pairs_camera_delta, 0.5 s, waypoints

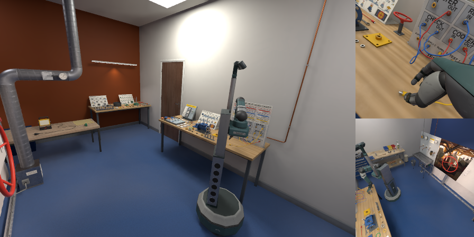R 734 278 2072, -28 86 42, 61 -17 77, 13, tips 15 27 124, 15 67 126, 6 43 74. Base. Camera 1711, 5 -96 -28

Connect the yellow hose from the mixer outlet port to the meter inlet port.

position x=-3 y=+46 z=+12 rotation rx=+0.3 ry=+0.4 rz=+0.5 grip=+1 thumb thumb_x=+0 thumb_y=-1 thumb_z=+0 index index_x=+0 index_y=+0 index_z=+0 middle middle_x=+0 middle_y=+0 middle_z=+0 | base forward=+0 left=+0 turn_left=+0.0
